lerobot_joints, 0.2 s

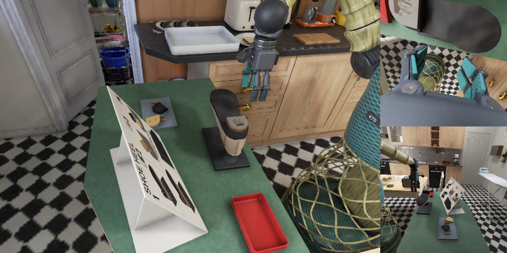R joints 151 25 37 114 -42 -62 52, 629 -104 235, 0 0 -100, -5 -100 0, 78. Torso joints 493. Camera 972 512 636, -16 -75 -65, -98 19 3
{"j1.pos": 151.1, "j2.pos": 24.9, "j3.pos": 37.3, "j4.pos": 113.9, "j5.pos": -41.6, "j6.pos": -61.9, "j7.pos": 52.3, "grip.pos": 70, "t1.pos": 492.7}

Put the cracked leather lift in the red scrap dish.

{"j1.pos": 151.9, "j2.pos": 22.0, "j3.pos": 35.6, "j4.pos": 112.6, "j5.pos": -38.5, "j6.pos": -60.5, "j7.pos": 60.1, "grip.pos": 70, "t1.pos": 492.7}
